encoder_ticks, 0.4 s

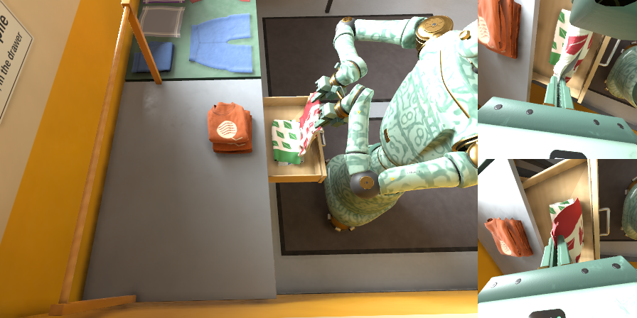R joints 68 39 -69 131 95 -132 37, 437 -152 955, 42 -5 -91, -91 0 -42, 4. L joints 75 9 -79 112 93 -131 49, 439 -27 956, 42 -4 -90, -91 -1 -42, 4. Torso joints 313. Base. Camera 755 541 1896, 0 -41 -91, -100 1 -1
2823,2495,1257,3541,3133,546,2474,4,2902,2154,1154,3319,3104,555,2603,4,313,0,0,2048

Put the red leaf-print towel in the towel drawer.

2780,2491,1270,3508,3059,590,2410,0,2867,2157,1160,3289,3040,591,2543,0,313,0,0,2048
